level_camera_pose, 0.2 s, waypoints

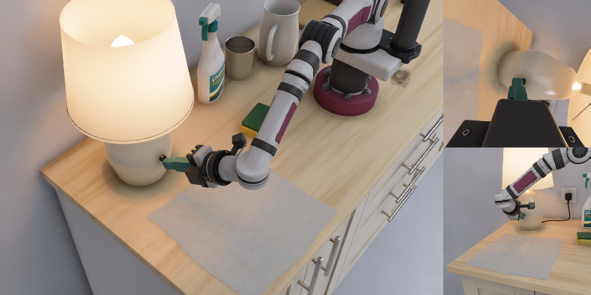R -103 827 730, -70 51 51, -41 -86 30, 0. Camera 916, 1 73 69, 100 -1 0
R474707433430551551459414530000

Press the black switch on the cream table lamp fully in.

R477706430430550551460413529040
